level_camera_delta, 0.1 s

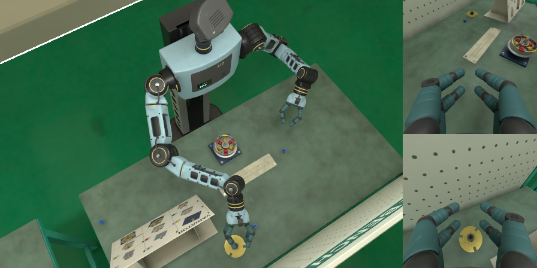R 123 1269 100, 10 52 -85, -99 -1 -12, 35, tips 19 -26 131, 19 26 131, -19 26 131, -19 -26 131. L 369 1325 627, -31 64 -70, -91 0 41, 17, tips 18 17 131, 19 -17 131, -19 -17 131, -19 16 131. Base. Camera 1463, -2 92 39, 100 2 0

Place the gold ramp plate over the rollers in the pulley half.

R500559501500499500499t500500500i500500500r500500500 L500500500500500500500m500500500r500500500 B500500500
